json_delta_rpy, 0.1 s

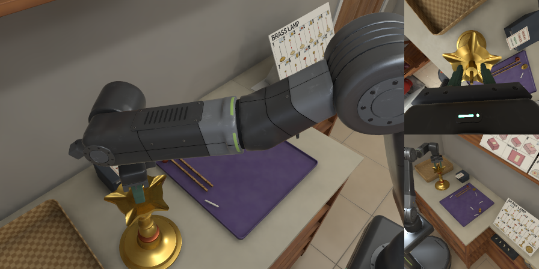R 608 272 267, 0 0 -100, 82 -57 0, 41. Base. Camera 265 489 835, 43 -54 -72, -78 -63 1

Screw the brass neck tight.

{"arm": {"rotation": {"roll": -0.1, "pitch": 0.1, "yaw": 0.9}}}
